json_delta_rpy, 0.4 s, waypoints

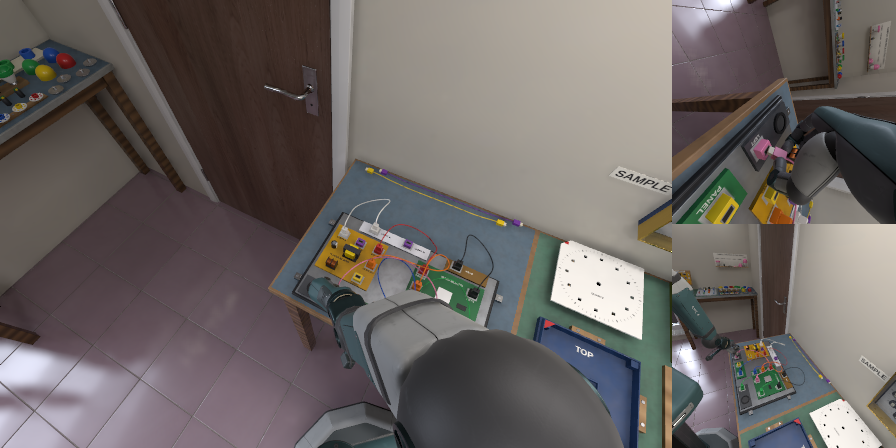R 18 493 30, 45 36 -82, -74 67 -11, 3, tips 19 33 106, 18 58 108, 7 44 65. Base. Head 77 58. Camera -45 240 743, 11 51 -85, 98 -22 0

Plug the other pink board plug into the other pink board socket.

{"arm": {"position": {"x": -3.5, "y": -4.8, "z": 0.7}, "rotation": {"roll": 9.7, "pitch": 0.0, "yaw": 1.4}, "grip": 0.00, "thumb": {"thumb_x": 0.6, "thumb_y": 4.3, "thumb_z": -1.3}, "index": {"index_x": 1.0, "index_y": -5.0, "index_z": -2.0}, "middle": {"middle_x": 0.0, "middle_y": 1.0, "middle_z": -1.1}}, "base": {"forward": 0.1, "left": 0.0, "turn_left": 0.0}, "head": {"pan": -0.1, "tilt": 0.0}}
